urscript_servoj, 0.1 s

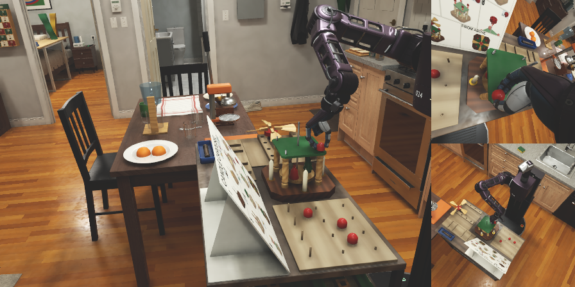R joints 113 17 -126 120 80 -71 141, 414 -32 165, -20 17 -96, 75 -61 -26, 19, tips 12 23 104, 20 54 105, 5 54 105, -9 36 47, -18 35 43. Torso joints 755. Base. Camera 792 913 617, -5 -91 -40, -100 8 -5
servoj([1.9741, 0.2931, -2.1963, 2.0985, 1.3968, -1.2340, 2.4664])
rq_move(195)
set_thumb([0.012, 0.023, 0.104])
set_index([0.020, 0.054, 0.105])
set_middle([0.005, 0.054, 0.105])
set_ring([-0.009, 0.036, 0.047])
set_little([-0.018, 0.035, 0.043])
set_torso([0.755])
set_base([0.000, 0.000, 0.0000])

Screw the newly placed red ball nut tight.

servoj([1.9846, 0.1995, -2.2178, 1.9837, 1.6492, -1.2933, 2.8814])
rq_move(241)
set_thumb([0.015, 0.033, 0.101])
set_index([0.019, 0.049, 0.103])
set_middle([0.005, 0.051, 0.104])
set_base([0.000, 0.000, 0.0002])
